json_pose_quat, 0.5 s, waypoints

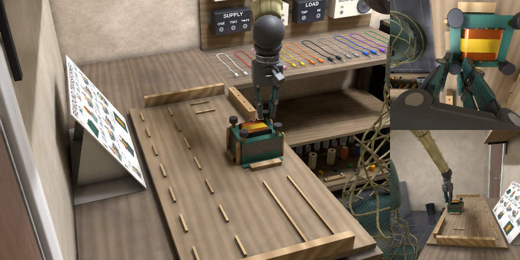R 640 -133 134, 0 0 -100, 86 -50 0, 21. Camera 1353 739 728, -41 -76 -51, -86 50 -5
{"arm": {"position": [0.640, -0.133, 0.134], "rotation": [0.002, -0.867, -0.498, -0.001], "gripper": 0.021}}

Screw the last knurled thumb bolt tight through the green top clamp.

{"arm": {"rotation": [-0.002, -0.999, 0.046, -0.001], "gripper": 0.012}}
